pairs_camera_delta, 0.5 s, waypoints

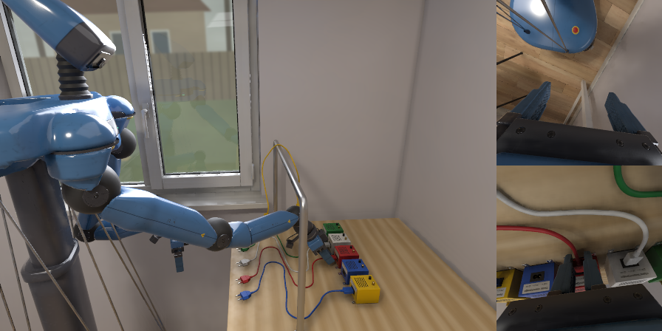R 303 348 1101, 61 75 26, -2 -32 95, 19. L -288 400 1223, 3 95 32, -27 -30 92, 94. Base. Camera 1595, -3 -95 -32

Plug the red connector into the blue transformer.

R: position x=-30 y=+15 z=-42 rotation rx=-0.2 ry=-0.3 rz=+0.6 grip=-19 | L: position x=-3 y=-1 z=-1 rotation rx=+0.2 ry=+0.1 rz=-0.1 | base forward=-1 left=+0 turn_left=+0.0
